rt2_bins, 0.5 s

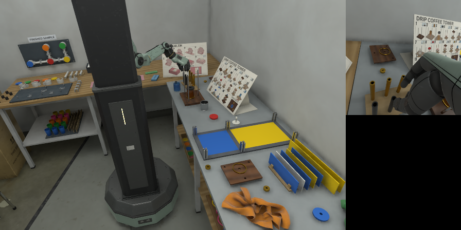R 468 -496 153, 30 -19 -94, -54 -84 0, 15, tips 19 32 149, 20 80 150, 8 53 89, -13 48 80. Base. Camera -1309 -132 885, 83 -11 -54, -17 -98 -7

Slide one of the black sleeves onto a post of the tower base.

0 135 124 108 127 126 129 218 128 128 128 128 128 128 128 128 128 128 128 128 128 128 128
